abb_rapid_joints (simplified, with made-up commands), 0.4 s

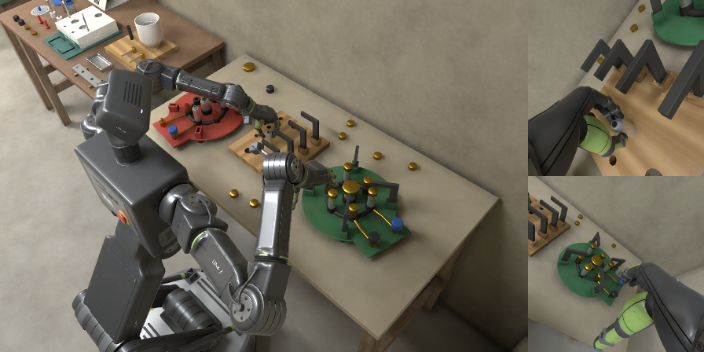R joints 62 108 -23 133 -76 82 -145, 298 -360 1154, 1 1 -100, 100 -1 1, 96, tips 15 -12 123, 21 106 124, 4 106 125, -13 107 122, -28 104 102. L joints 85 33 -97 95 58 -52 47, 552 64 897, 0 -1 -100, -89 45 0, 20, tips 15 -29 124, 24 -65 126, 6 -63 125, -10 -40 66, -22 -39 59. Torso joints 409. Base. Camera -256 -847 2082, 42 50 -76, 72 -69 -6
T_ROB_R: MoveAbsJ [62.3,107.6,-22.6,132.8,-76.0,81.8,-144.7], v10, fine, tool0;
T_ROB_R: g_MoveTo 96.0;
T_ROB_R: Set_thumb [14.9,-12.0,123.1];
T_ROB_R: Set_index [21.1,105.7,124.2];
T_ROB_R: Set_middle [4.0,106.3,125.3];
T_ROB_R: Set_ring [-12.5,106.7,121.6];
T_ROB_R: Set_little [-28.1,104.4,102.2];
T_ROB_L: MoveAbsJ [84.5,32.9,-96.7,95.0,58.1,-52.0,47.0], v10, fine, tool0;
T_ROB_L: g_MoveTo 20.3;
T_ROB_L: Set_thumb [15.0,-28.6,124.2];
T_ROB_L: Set_index [23.8,-64.7,125.6];
T_ROB_L: Set_middle [6.0,-63.2,125.4];
T_ROB_L: Set_ring [-10.0,-40.4,66.2];
T_ROB_L: Set_little [-21.6,-38.8,59.1];
Set_torso [408.8];
Set_base [0.0,0.0,0.0];

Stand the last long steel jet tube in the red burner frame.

T_ROB_L: MoveAbsJ [84.5,33.0,-96.7,94.9,58.0,-51.9,46.9], v10, fine, tool0;
T_ROB_L: g_MoveTo 2.6;
T_ROB_L: Set_thumb [16.1,-38.4,122.0];
T_ROB_L: Set_index [22.7,-60.7,124.6];
T_ROB_L: Set_middle [6.0,-58.1,123.8];
T_ROB_L: Set_ring [-10.0,-40.4,65.2];
T_ROB_L: Set_little [-21.3,-38.8,59.1];
Set_base [0.0,0.2,0.0];
